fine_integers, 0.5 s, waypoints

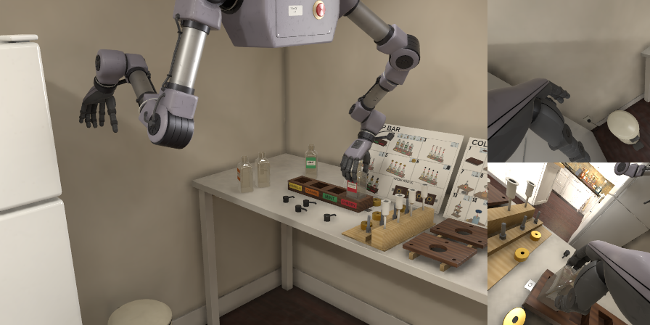R 65 -463 120, 0 1 -100, -1 100 1, 50, tips 15 13 124, 23 78 125, 5 79 126, -14 78 122, -33 72 110. L 430 331 397, 0 0 -100, -100 0 0, 96, tips 15 12 123, 26 -105 124, 5 -106 125, -16 -106 122, -40 -102 103. Base. Camera -948 954 703, 73 -62 -29, -66 -75 -4
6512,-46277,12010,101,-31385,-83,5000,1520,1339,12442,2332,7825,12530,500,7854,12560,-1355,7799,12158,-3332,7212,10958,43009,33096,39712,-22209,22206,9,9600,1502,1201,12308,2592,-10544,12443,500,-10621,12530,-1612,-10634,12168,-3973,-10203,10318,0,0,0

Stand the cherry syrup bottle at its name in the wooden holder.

6560,-46283,11089,110,-31384,-22,3650,1535,1450,12440,2333,7735,12529,500,7759,12558,-1355,7695,12152,-3338,7230,10958,43037,33075,39692,-22214,22213,0,9600,1500,1195,12310,2592,-10540,12445,500,-10617,12531,-1612,-10633,12168,-3972,-10201,10319,-3,-7,0
